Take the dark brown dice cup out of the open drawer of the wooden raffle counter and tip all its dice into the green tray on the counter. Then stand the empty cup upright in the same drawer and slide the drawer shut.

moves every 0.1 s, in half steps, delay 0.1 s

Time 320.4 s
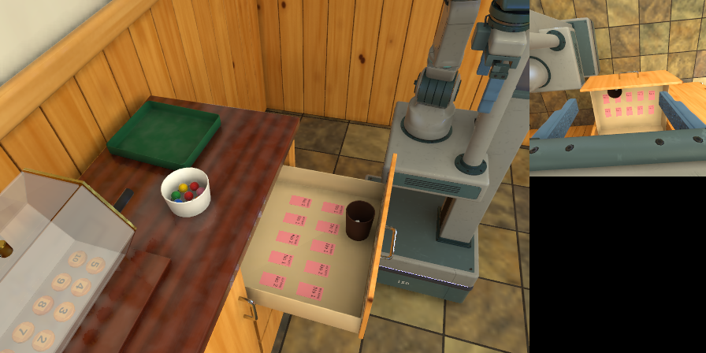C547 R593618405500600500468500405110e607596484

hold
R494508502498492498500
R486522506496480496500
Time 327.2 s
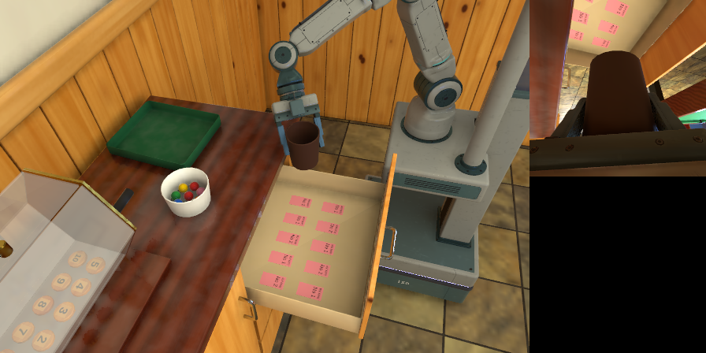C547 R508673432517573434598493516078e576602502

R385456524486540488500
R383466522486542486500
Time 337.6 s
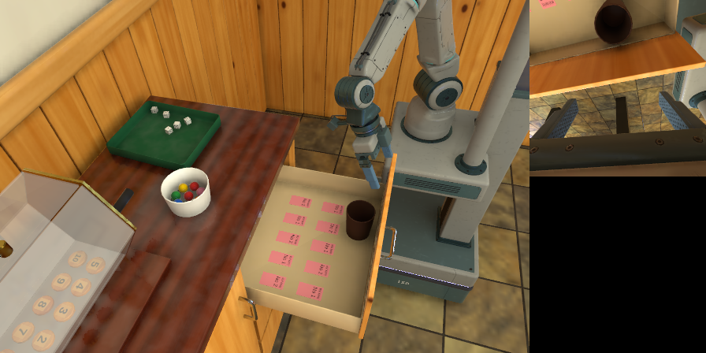C547 R562689424532593483544501590110e589597498

R555526480523490543500
R551538480522490545500
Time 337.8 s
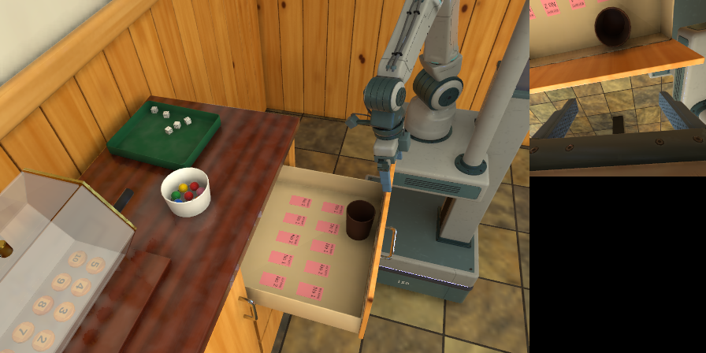C547 R568691422517598492541500591110e596596496

R543552483520488545500
R534564485518490545500
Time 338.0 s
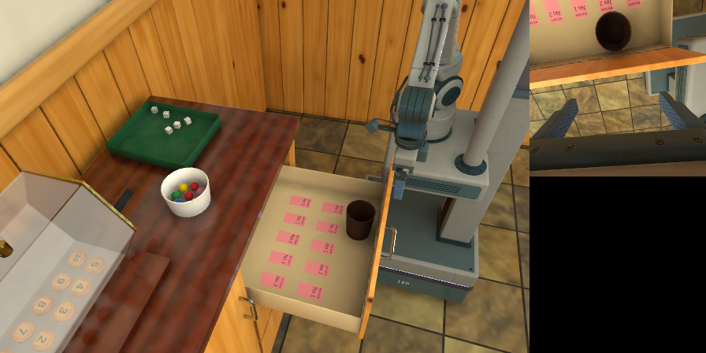C547 R573696420500600501537499593110e599595494

R518572489515492544500
R502572494513494540500
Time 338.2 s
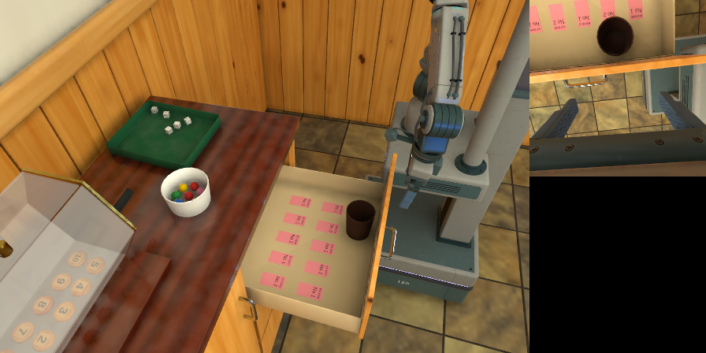C547 R576703418484598507534499594110e598596489

R492560498509496532500
R490542500505498522500
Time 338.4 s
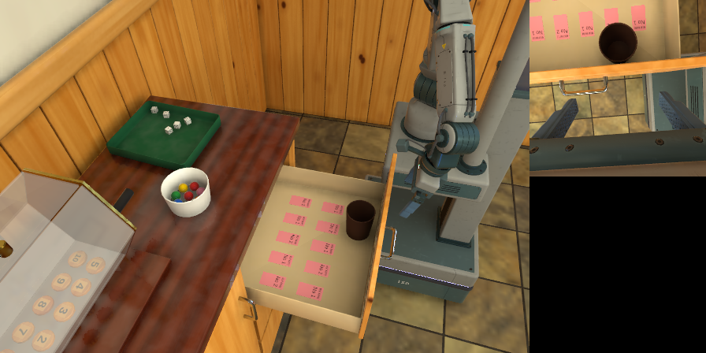C547 R576711418470595511532499595110e596599482

R494520502502500512500
hold
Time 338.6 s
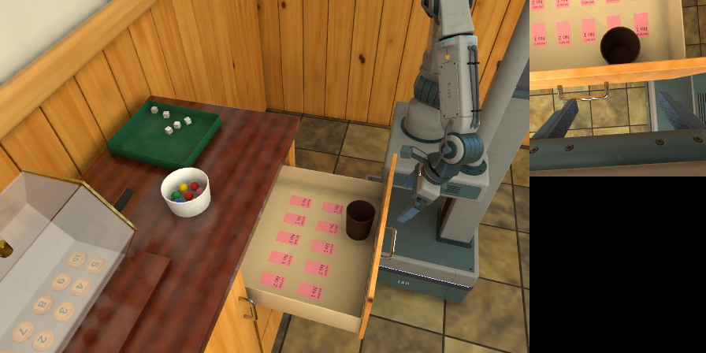C547 R575714418464592512531500595110e595601477

hold
hold
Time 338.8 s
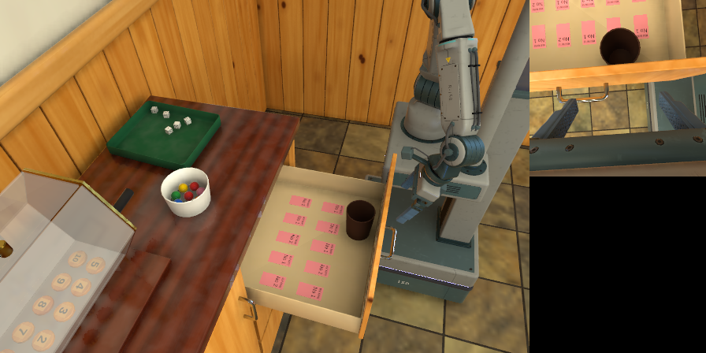C547 R575715418463592513532500595110e595601476

R500500500
R498500500
R486500504
R474500511
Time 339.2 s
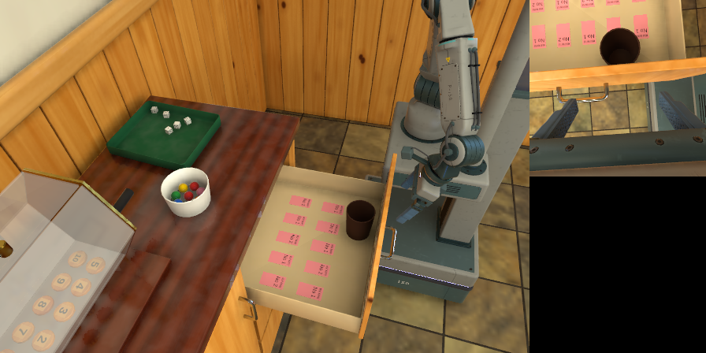C547 R575715418463592513532500595110e595601476

R466500513
R460500513
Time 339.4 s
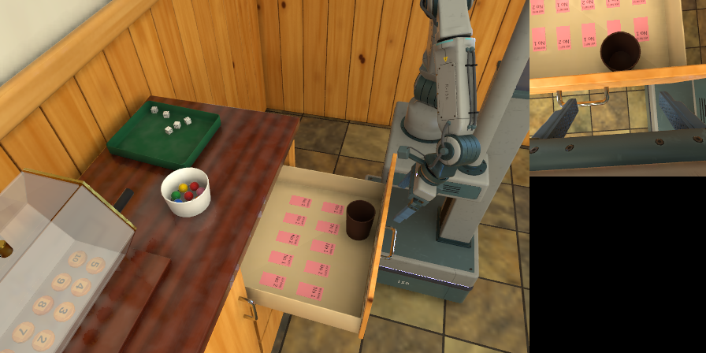C547 R572715419463592513532500595110e594601477

R449500516
R435500522
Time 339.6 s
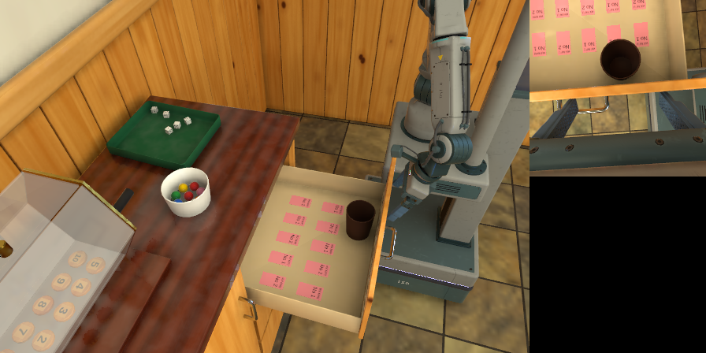C547 R568715420463592513532500595110e593601478

R419500527
R407500531
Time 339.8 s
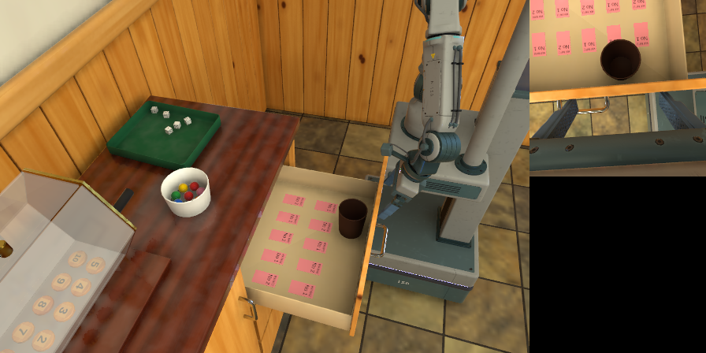C547 R562715422463592513532500595110e592601479

R399500533
R395500536
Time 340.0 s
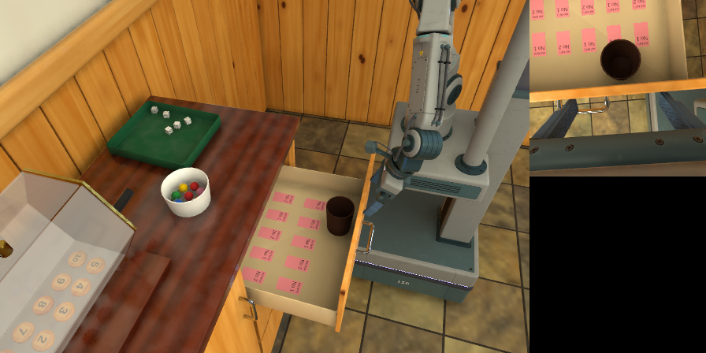C547 R552715425463592512532500595110e589601481

R393498536e472506511
R393498536
